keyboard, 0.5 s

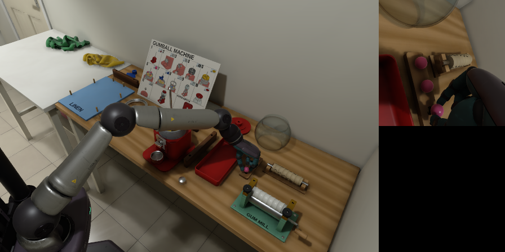R 222 788 633, -1 95 -31, 100 0 -4, 6, tips 15 31 124, 16 61 125, 6 43 69, -9 40 61, -20 39 55. Base. Camera 823, 0 67 74, 100 0 0

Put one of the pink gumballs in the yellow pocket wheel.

> r2 x6 thumb 0 -12 4 index -2 12 4 middle 0 1 -4 ring 0 1 -4 little -1 1 -2
